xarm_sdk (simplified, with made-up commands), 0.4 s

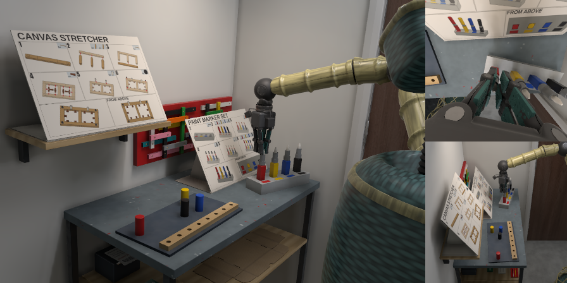R 790 -421 968, -1 -1 -100, -17 -99 1, 11. Base. Camera -167 715 1368, 71 -65 -25, -66 -75 5
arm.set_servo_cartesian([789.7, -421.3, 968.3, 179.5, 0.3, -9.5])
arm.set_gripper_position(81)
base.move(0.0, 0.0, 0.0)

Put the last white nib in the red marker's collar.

arm.set_servo_cartesian([789.6, -420.4, 966.8, 179.5, 0.3, -9.5])
arm.set_gripper_position(181)
base.move(0.1, 0.0, 0.0)
